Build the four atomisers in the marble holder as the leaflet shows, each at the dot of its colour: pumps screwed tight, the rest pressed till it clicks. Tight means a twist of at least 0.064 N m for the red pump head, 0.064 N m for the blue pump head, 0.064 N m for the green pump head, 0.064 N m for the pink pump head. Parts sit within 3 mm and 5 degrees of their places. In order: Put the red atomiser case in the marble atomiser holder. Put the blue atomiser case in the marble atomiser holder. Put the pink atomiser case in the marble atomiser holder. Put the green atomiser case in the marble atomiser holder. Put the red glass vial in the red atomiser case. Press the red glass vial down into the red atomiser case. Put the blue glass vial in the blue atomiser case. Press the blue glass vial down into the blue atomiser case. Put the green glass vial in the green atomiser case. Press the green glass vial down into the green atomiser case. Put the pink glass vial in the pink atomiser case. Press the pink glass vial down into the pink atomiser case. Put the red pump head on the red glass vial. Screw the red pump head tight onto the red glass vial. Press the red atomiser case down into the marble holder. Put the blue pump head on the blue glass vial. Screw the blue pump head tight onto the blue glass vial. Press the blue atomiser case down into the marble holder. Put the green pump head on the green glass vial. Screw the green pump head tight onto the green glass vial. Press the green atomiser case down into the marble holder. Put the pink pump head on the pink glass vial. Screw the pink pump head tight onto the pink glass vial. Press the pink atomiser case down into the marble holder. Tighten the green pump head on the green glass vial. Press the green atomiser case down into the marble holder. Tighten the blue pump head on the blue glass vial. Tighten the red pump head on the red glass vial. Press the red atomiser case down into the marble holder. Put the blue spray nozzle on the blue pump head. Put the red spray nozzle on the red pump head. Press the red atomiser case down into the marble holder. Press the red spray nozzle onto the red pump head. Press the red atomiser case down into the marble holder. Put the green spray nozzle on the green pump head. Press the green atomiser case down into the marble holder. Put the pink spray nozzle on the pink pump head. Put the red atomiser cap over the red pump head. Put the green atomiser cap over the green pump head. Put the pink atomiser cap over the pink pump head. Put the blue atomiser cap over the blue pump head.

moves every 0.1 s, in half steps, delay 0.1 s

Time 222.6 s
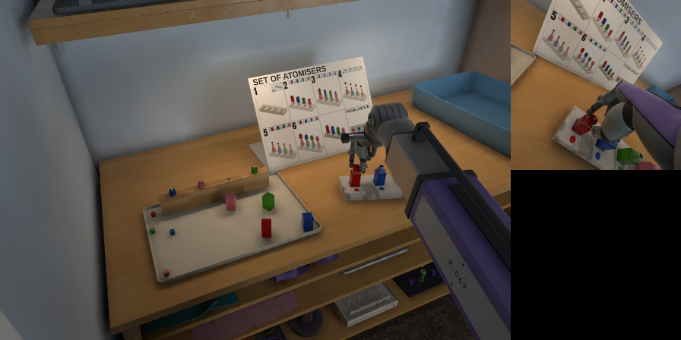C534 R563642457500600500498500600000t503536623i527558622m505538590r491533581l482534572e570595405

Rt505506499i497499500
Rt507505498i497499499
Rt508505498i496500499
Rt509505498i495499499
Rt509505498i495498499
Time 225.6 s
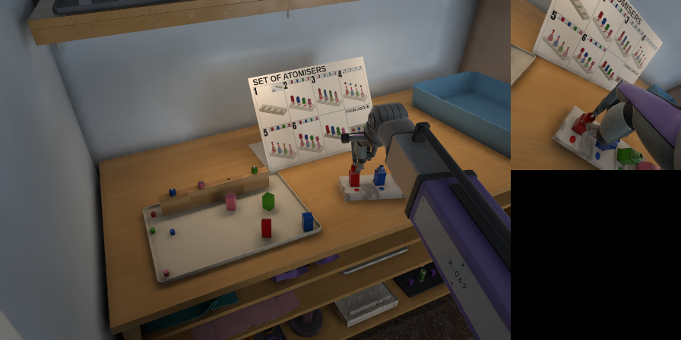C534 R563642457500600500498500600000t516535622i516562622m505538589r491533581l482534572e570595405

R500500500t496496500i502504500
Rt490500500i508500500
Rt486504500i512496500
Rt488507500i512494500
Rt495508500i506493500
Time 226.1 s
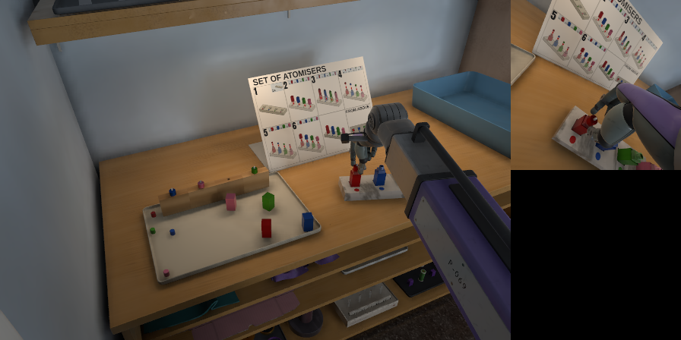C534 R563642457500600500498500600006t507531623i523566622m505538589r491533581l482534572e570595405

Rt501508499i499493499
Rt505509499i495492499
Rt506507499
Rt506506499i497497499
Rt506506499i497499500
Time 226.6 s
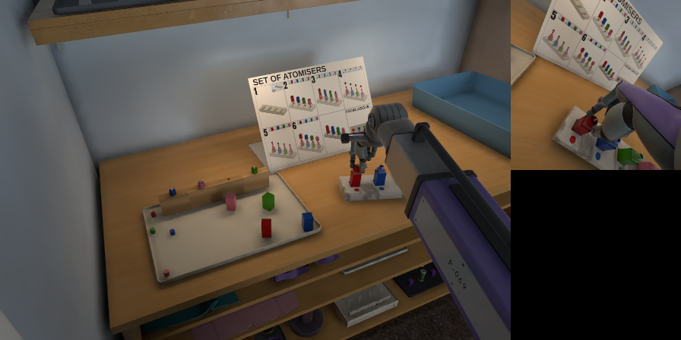C534 R563642457500600500498500600000t503536623i526556622m505539590r491533581l482534572e570595405

Rt507505499i497500500
Rt508505498i496500499
Rt509505498i495500499
Rt509504498i495498499
Rt509504498i496497499
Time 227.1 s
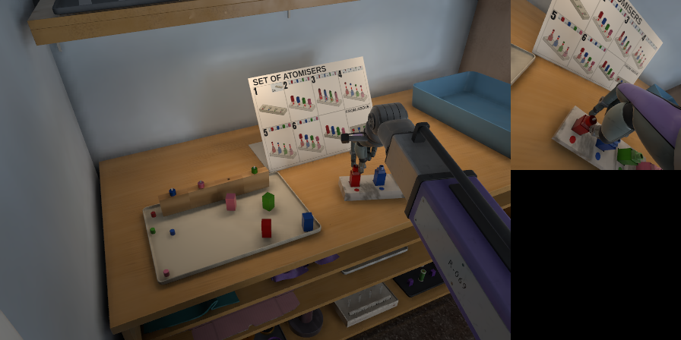C534 R563642457500600500498500600000t508536623i521560622m505538589r491533581l482534572e570595405

hold
Rt505498501i498504501
Rt504495501i498507501
Rt504493501i498508501
Rt501495500i500505500
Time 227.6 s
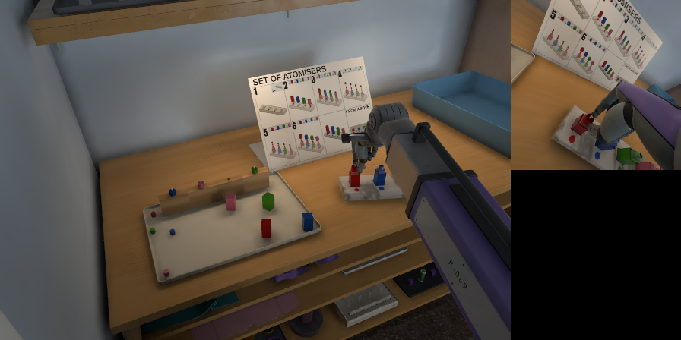C534 R563642457500600500498500600001t513535623i516563622m505538589r491533581l482534572e570595405

Rt494499500i506502500
Rt488503500i512497500
Rt487506500i513494500
Rt492507499i508493499
Rt498507499i501493499
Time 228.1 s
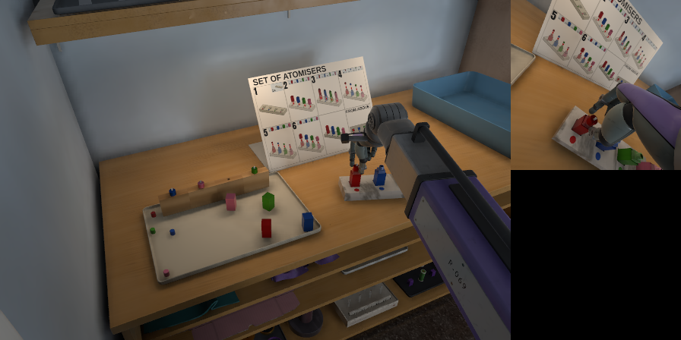C534 R563642457500600500498500600003t505533623i526564623m505538589r491533581l482534572e570595405

Rt504508499i497493498
Rt505509499i495494499
Rt506506499
Ri497499500
Rt506505499i497499500
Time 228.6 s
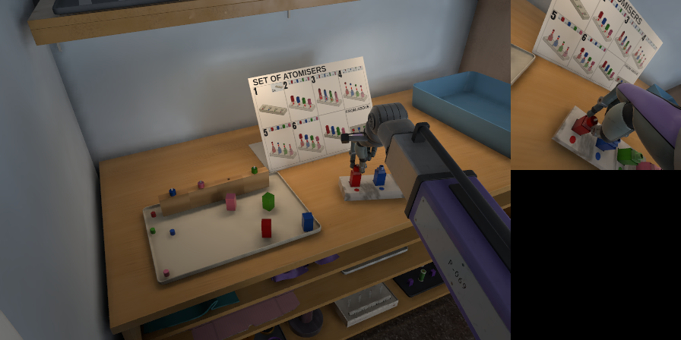C534 R563642457500600500498500600000t504537623i525557622m505539590r491533581l482534572e570595405

Rt507505499i496499500
Rt509504498i496500499
Rt510505498i495499499
Rt510505498i495498499
Rt507504498
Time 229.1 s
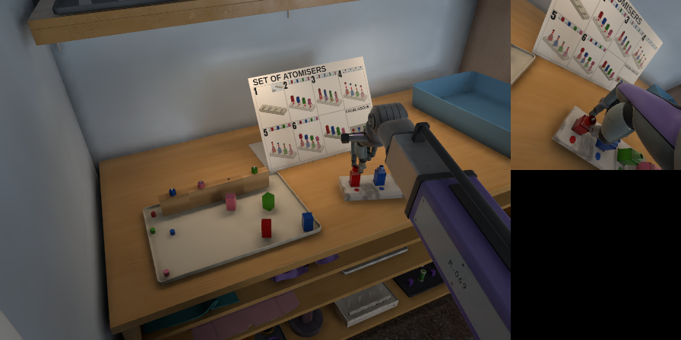C534 R563642457500600500498500600000t510537622i520559622m505538589r491533581l482534572e570595405

Rt507504499
Rt505496501i499506501
Rt505493501i499509501
Rt503493501i499509501
Rt498497500i504505500
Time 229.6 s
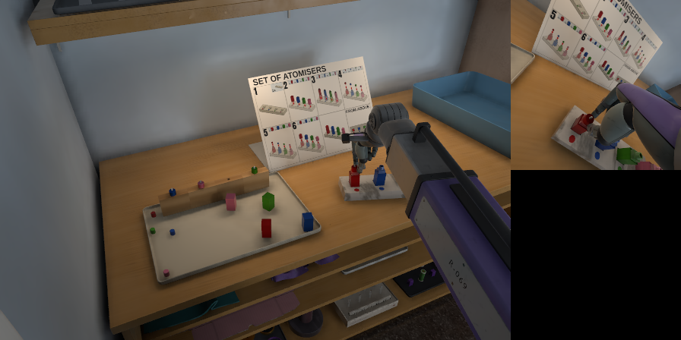C534 R563642457500600500498500600002t513533623i516563622m505538589r491533581l482534572e570595405

Rt489501500i509500500
R501500498t486505500i512495500
Rt490507500i510493500
Rt496508499i504493499
Rt502508499i498493499
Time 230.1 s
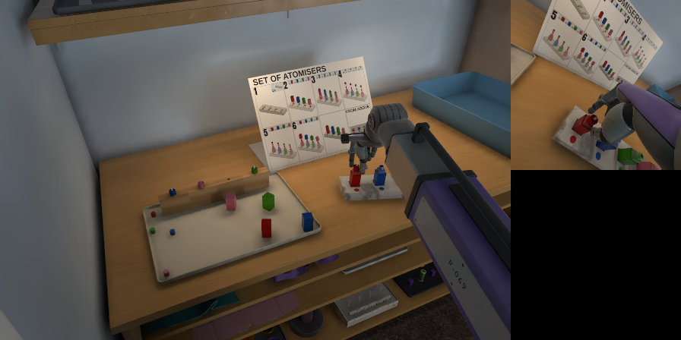C534 R563642457500600500498500600002t502534623i528563623m505538589r491533581l482534572e570595405

Rt505509499i495493499
Rt506507499
Rt506506499i498498499
Rt506506499i498499500
Rt507505498i497500499
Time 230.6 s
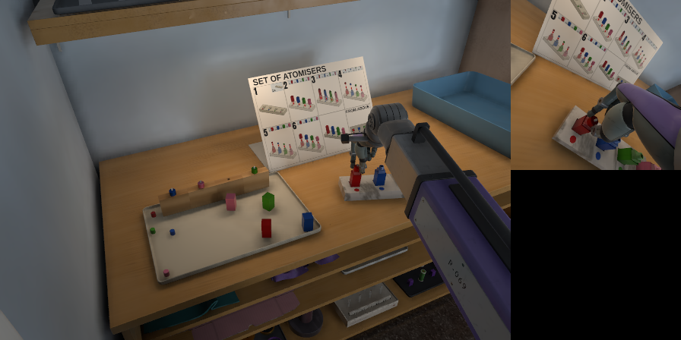C534 R563642457500600500498500600000t504536623i525557622m505539590r491533581l482534572e570595405

Rt509505498i496500499
Rt510505498i495499499
Rt510505498i495499499
Rt509505498i496497499
hold
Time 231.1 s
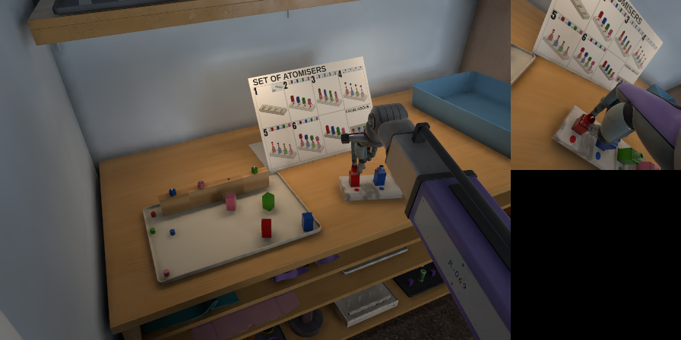C534 R563642457500600500498500600000t511536622i519560622m505538589r491533581l482534572e570595405

Rt505498500i498503500
Rt504495501i498507501
Rt504493501i499508501
Rt499496500i501505500
Rt492499500i507501500
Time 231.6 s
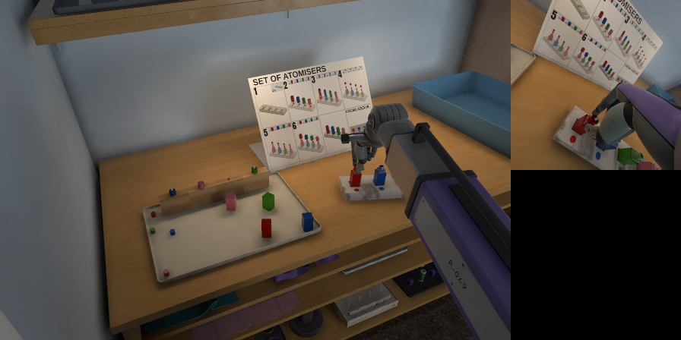C534 R563642457500600500498500600006t516531623i516566623m505538589r491533581l482534572e570595405

Rt487504500i512497500
Rt487507500i512494500
Rt493507499i507493499
Rt500507499i500493499
Rt505508499i496493498
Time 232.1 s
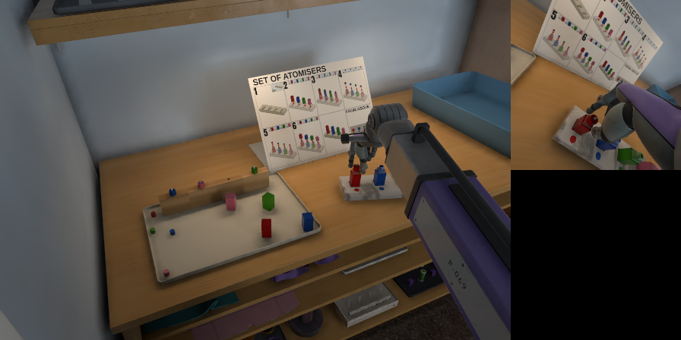C534 R563642457500600500498500600000t501535623i529562623m505538589r491533581l482534572e570595405

Rt505509499i495494499
Rt505506499i497497499
Rt506506499i498498500
Rt507505499i497499500
Rt508505498i496499499
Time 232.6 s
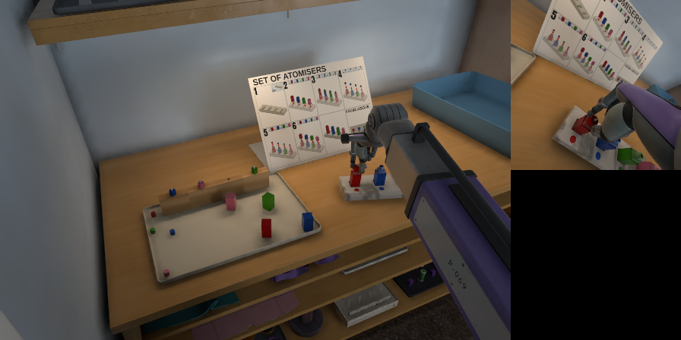C534 R563642457500600500498500600000t504536623i525557622m505539590r491533581l482534572e570595405

Rt509504498i495500499
Rt510505498i495498499
Rt509504498i495497499
Rt507504499
hold
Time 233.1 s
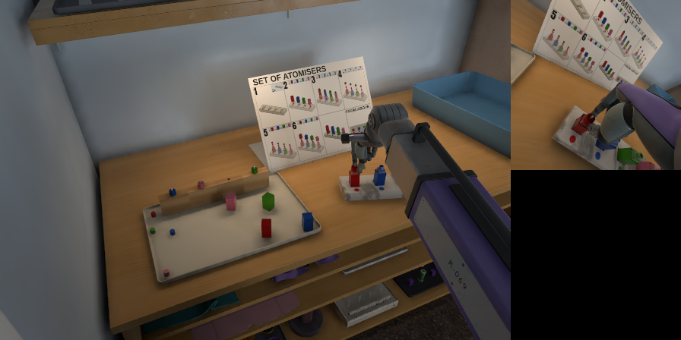C534 R563642457500600500498500600000t512536622i517560622m505538589r491533581l482534572e570595405

Rt504496501i499505501
Rt504493501i499508501
Rt502494500
Rt495497500i505504500
Rt488502500i510499500
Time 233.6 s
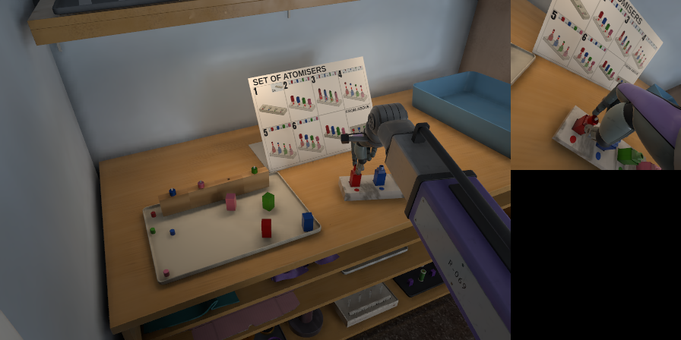C534 R563642457500600500498500600006t516531623i515566623m505538589r491533581l482534572e570595405

Rt486506500i513495500
Rt491508500i509493500
Rt498508499i503493499
Rt503508499i497493498
Rt505509499i495493499
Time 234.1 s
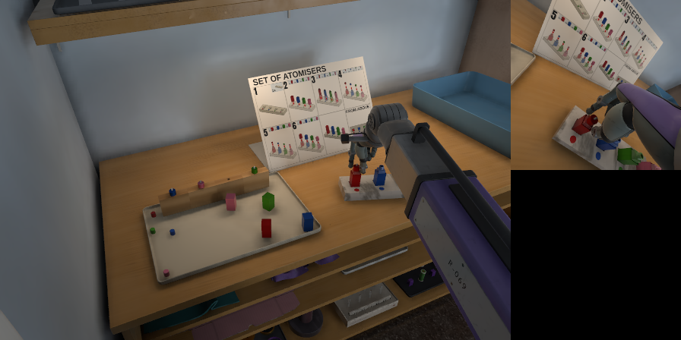C534 R563642457500600500498500600000t502536623i529559622m505538590r491533581l482534572e570595405

Rt505507499i496496499
Rt505506499i498498500
Rt506506499
Ri498499500
Rt506505498i497499499
Rt507505498
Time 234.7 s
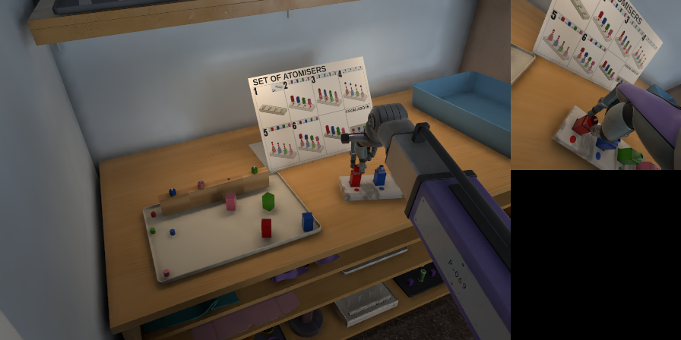C534 R563642457500600500498500600000t504536623i524558622m505539590r491533581l482534572e570595405

Rt508505498i497499499
Ri497498499
Rt506505499
Rt502499500i499502500
Rt500496500i502505500
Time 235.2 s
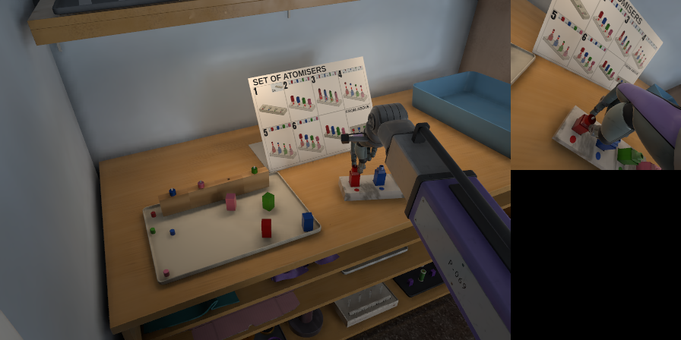C534 R563642457500600500498500600000t509536623i520561622m505538589r491533581l482534572e570595405

Rt498495500i502506500
Rt497497500i504503500
Rt494501500i505499500
Rt493504500i507496500
Rt494505500i506495500
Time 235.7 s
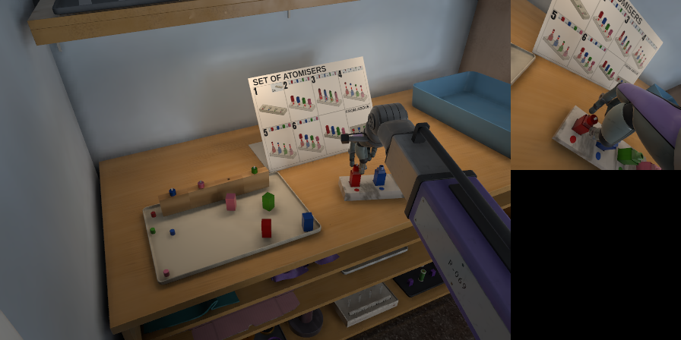C534 R563642457500600500498500600004t505533623i525565622m505538589r491533581l482534572e570595405

Rt498506500i502495500
Rt503507500i498494500
Rt506509499i495493499
Rt507508499
Ri497497499
